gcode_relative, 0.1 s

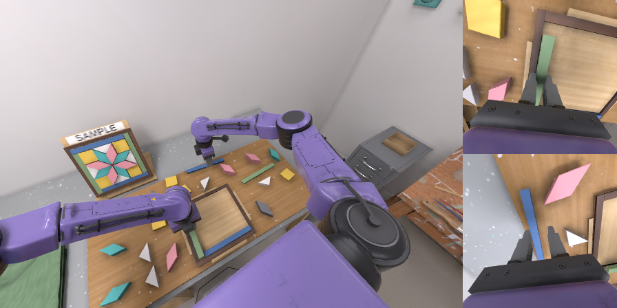R 589 -216 68, -1 0 -100, -99 15 1, 33. L 365 -21 57, 0 0 -100, -7 -100 0, 18. Base. Camera 115 -42 720, 53 -34 -77, -54 -84 0

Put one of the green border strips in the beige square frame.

T1 G91 G1 X1.5 Y-0.5 Z-0.5
T2 G91 G1 X0.0 Y0.0 Z0.0 A0.0 B0.0 C0.0 S0.0
